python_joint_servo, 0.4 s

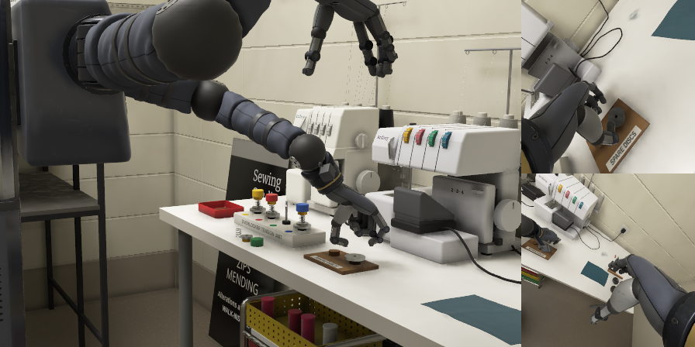R joints 90 91 -49 129 92 -92 39, 380 -363 1138, 0 0 -100, 100 0 0, 96, tips 15 -12 123, 21 106 124, 4 106 125, -13 107 122, -28 104 102. L joints 75 2 -103 73 42 -57 73, 581 -110 779, 0 0 -100, -95 31 0, 25, tips 16 -19 107, 16 -75 108, 7 -43 74, -10 -40 66, -21 -39 59. Torso joints 657. Base. Camera -169 -1252 1134, 42 90 -15, 91 -42 1
right.servo_j([1.566, 1.585, -0.863, 2.256, 1.614, -1.611, 0.676])
right.gripper.move(0.096)
right.move_thumb(0.015, -0.012, 0.123)
right.move_index(0.021, 0.106, 0.124)
right.move_middle(0.004, 0.106, 0.125)
right.move_ring(-0.013, 0.107, 0.122)
right.move_little(-0.028, 0.104, 0.102)
left.servo_j([1.305, 0.035, -1.790, 1.278, 0.730, -0.993, 1.268])
left.gripper.move(0.025)
left.move_thumb(0.016, -0.019, 0.107)
left.move_index(0.016, -0.075, 0.108)
left.move_middle(0.007, -0.043, 0.074)
left.move_ring(-0.010, -0.040, 0.066)
left.move_little(-0.021, -0.039, 0.059)
torso.move(0.657)
base.move(0.000, 0.000, 0.000)

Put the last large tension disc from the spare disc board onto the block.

left.servo_j([1.296, 0.037, -1.793, 1.278, 0.717, -0.990, 1.276])
left.gripper.move(0.029)
left.move_thumb(0.016, -0.016, 0.107)
left.move_index(0.016, -0.078, 0.108)
left.move_ring(-0.010, -0.040, 0.065)
